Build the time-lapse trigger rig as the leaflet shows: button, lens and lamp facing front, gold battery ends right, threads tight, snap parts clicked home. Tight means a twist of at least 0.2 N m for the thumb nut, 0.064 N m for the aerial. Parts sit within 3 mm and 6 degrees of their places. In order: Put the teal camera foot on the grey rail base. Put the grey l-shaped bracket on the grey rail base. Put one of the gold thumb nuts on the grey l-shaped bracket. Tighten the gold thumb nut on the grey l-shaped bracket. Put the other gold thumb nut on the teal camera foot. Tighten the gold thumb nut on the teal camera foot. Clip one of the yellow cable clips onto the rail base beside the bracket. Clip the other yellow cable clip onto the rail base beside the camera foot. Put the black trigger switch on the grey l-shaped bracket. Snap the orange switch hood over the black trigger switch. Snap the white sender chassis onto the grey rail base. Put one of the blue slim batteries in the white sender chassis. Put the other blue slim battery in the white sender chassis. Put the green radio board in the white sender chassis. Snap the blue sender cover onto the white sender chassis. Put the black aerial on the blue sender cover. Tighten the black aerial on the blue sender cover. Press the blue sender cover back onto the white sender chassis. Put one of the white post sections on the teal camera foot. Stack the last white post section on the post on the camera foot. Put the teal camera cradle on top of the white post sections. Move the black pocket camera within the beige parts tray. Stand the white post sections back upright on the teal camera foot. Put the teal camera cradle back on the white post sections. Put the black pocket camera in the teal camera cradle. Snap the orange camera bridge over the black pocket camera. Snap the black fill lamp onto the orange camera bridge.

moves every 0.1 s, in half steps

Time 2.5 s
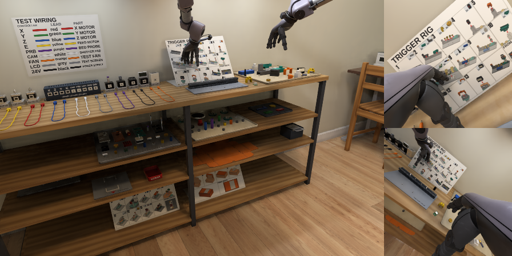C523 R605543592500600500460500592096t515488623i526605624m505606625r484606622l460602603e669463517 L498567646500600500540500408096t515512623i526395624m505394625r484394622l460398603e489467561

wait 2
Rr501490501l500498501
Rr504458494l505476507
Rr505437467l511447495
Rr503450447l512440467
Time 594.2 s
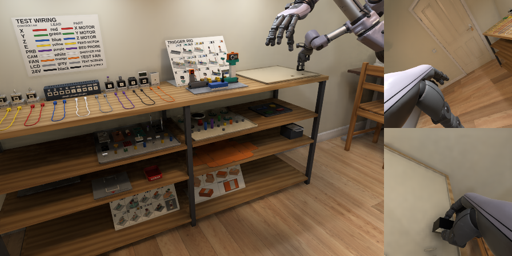C523 R680587692500600500509500600006t512531624i522560625m505544570r489540562l473538556e748506637 L570528473483597481578525557096t515512623i526395624m505394625r484394622l460398603e654532456

R438456474500498500500m500500497r500500497l500500498
R419456464500496500500m500500497r500500497l500500498
R411452464
R407450464500496500500m500500497r500501498l500501498
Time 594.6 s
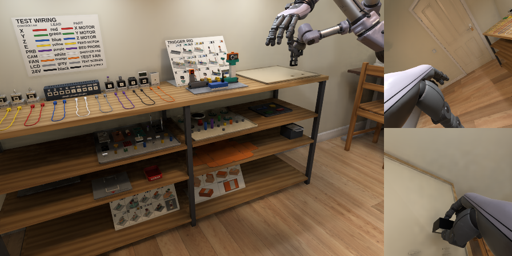C523 R663577685500600500508500600006t512531624i522560625m505544567r489540558l473538554e741513635 L570528473483597481578525557096t515512623i526395624m505394625r484394622l460398603e654532456

R407452464
R408452462500496500500t508527489m500500497r500501498l500501498
R406452461
R410454463501498498500
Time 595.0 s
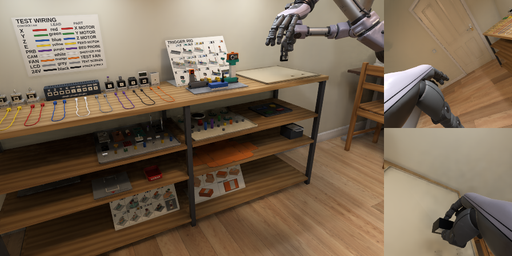C523 R643567677500600500505500600006t512531624i522560625m505544563r488541556l473539552e723525626 L570528473483597481578525557096t515512623i526395624m505394625r484394622l460398603e654532456

R410454463500496500500t509527489m500501499r500502499l500501499
R408452462500496500500
R410452463
R408452462500498500500
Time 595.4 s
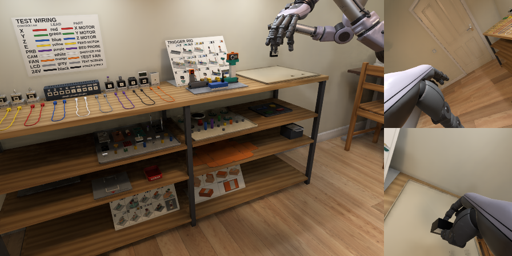C523 R624557669500600500503500600007t513531624i522560625m505545563r488543555l472540551e699532615 L570528473483597481578525557096t515512623i526395624m505394625r484394622l460398603e654532456

R410452463500496500500
R410452463500496500500
R411452464500496500500
R408452462
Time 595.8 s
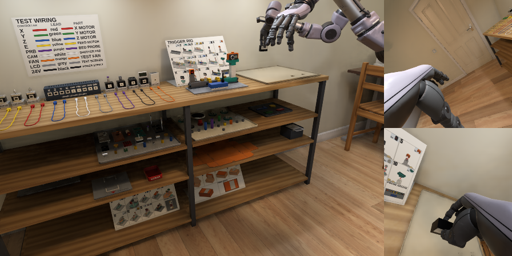C523 R604546661500600500500500600007t513531624i522560625m505545563r488543555l472540551e676529606 L570528473483597481578525557096t515512623i526395624m505394625r484394622l460398603e654532456

R408452462500496500500
R410456463502496501500
R407460464502496501500
R402470460500494500500
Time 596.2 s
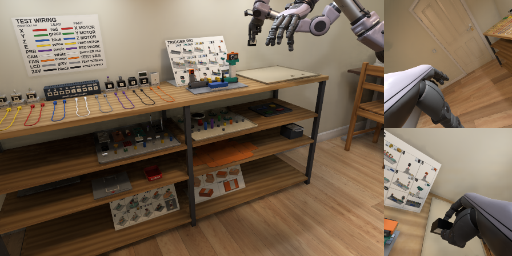C523 R587538654500600500498500600007t513531624i522560625m505545563r488543555l472540551e657520598 L570528473483597481578525557096t515512623i526395624m505394625r484394622l460398603e654532456

R400478459500490500500
R398488458500488500500
R405498460501488503500
R417514466501490503500
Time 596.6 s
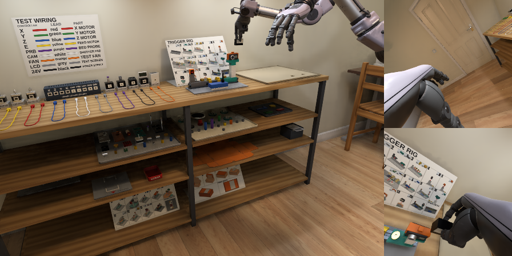C523 R566535645501600500490500600007t514531624i522560625m505545563r488543555l472540551e642507592 L570528473483597481578525557096t515512623i526395624m505394625r484394622l460398603e654532456

R436530473499492502500
R462540485
R484540495501498503500t509527490i498473487
R498528499
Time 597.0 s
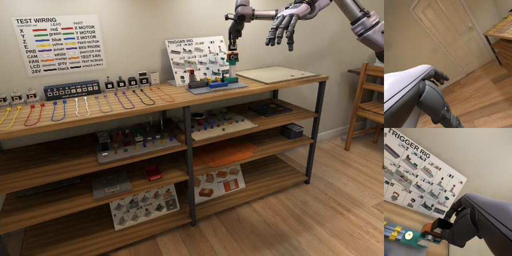C523 R556543641500600500486500599007t515530624i522560625m505545563r488543555l472540551e637501591 L570528473483597481578525557096t515512623i526395624m505394625r484394622l460398603e654532456

R502512501
hold
Rt505528489
hold
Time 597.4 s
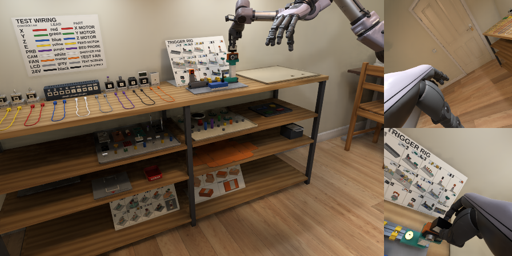C523 R556543641500600500486499599007t517530624i522560625m505545563r488543555l472540551e638502591 L570528473483597481578525557096t515512623i526395624m505394625r484394622l460398603e654532456

R502498501501498498500
R501494503502494497500
R500494504503492495500
R500496507503490495500
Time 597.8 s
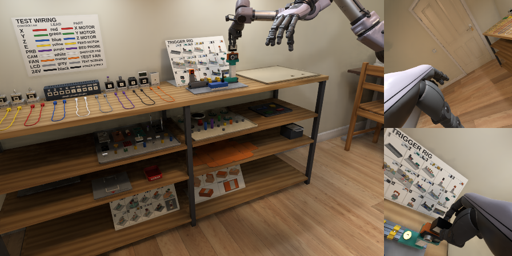C523 R556543642502600502482498598007t516530624i522560625m505545563r488543555l472540551e638502591 L570528473483597481578525557096t515512623i526395624m505394625r484394622l460398603e654532456

R500500504502492497500
hold
hold
Rt504528489
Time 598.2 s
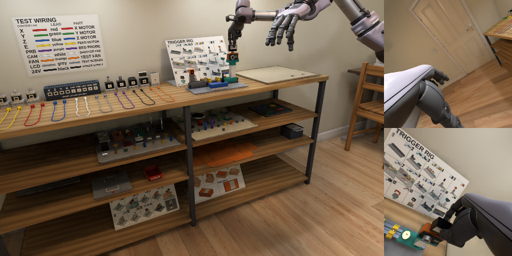C523 R557543642503600503479498598007t516530624i522560625m505545563r488543555l472540551e638502591 L570528473483597481578525557096t515512623i526395624m505394625r484394622l460398603e654532456

hold
R501502498501502498500
R501504498
R499506497501502498500
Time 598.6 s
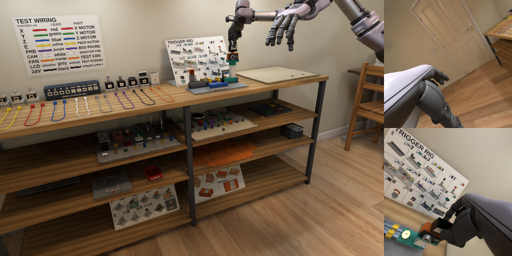C523 R557543642504600503480497598007t515530624i522560625m505545563r488543555l472540551e638501591 L570528473483597481578525557096t515512623i526395624m505394625r484394622l460398603e654532456

R500508500
hold
hold
hold
